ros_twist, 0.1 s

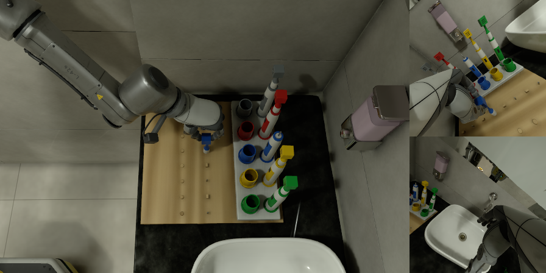R 619 61 388, 0 0 -100, 100 0 0, 104, tips 9 -10 133, 25 112 135, 7 113 135, -11 113 131. L 663 483 104, 8 0 -100, -100 -2 -8, 6, tips 16 -35 134, 17 -67 135, 7 -49 68, -11 -47 60. Camera 622 135 926, 4 39 -92, 100 0 5

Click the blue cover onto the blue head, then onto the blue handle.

right_twist: {linear: {x: 0.000, y: 0.000, z: 0.000}, angular: {x: 0.00, y: 0.00, z: 0.00}}
right_gripper: {position: 0.104}
right_thumb: {thumb_x: 0.000, thumb_y: 0.000, thumb_z: 0.000}
right_index: {index_x: 0.000, index_y: 0.000, index_z: 0.000}
right_middle: {middle_x: 0.000, middle_y: 0.000, middle_z: 0.000}
right_ring: {ring_x: 0.000, ring_y: 0.000, ring_z: 0.000}
left_twist: {linear: {x: 0.000, y: 0.008, z: -0.024}, angular: {x: 0.00, y: 0.00, z: 0.00}}
left_gripper: {position: 0.000}
left_thumb: {thumb_x: 0.000, thumb_y: 0.000, thumb_z: -0.010}
left_index: {index_x: 0.000, index_y: 0.000, index_z: 0.000}
left_middle: {middle_x: 0.000, middle_y: 0.000, middle_z: 0.000}
left_ring: {ring_x: 0.000, ring_y: 0.000, ring_z: 0.000}
